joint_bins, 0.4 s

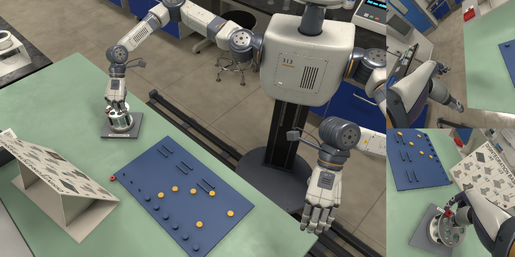R joints 62 114 -77 94 129 -47 -50, 347 -632 124, 1 0 -100, 97 25 1, 0, tips 3 37 124, 27 56 125, 7 45 70, -10 41 62, -22 41 56. L joints 80 30 -60 100 51 -98 56, 608 112 230, 0 0 -100, -100 0 0, 96, tips 15 12 123, 21 -106 124, 4 -106 125, -13 -107 122, -28 -104 102. Torso joints 630. Base. Camera 1084 14 1008, -61 -28 -74, -37 93 -6

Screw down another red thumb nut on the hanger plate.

128 128 128 128 128 128 128 1 132 129 127 127 127 128 128 128 128 128 128 128 128 128 128 128 128 128 128 128 128 128 255 128 128 128 128 128 128 128 128 128 128 128 128 128 128 128 128 128 128 128
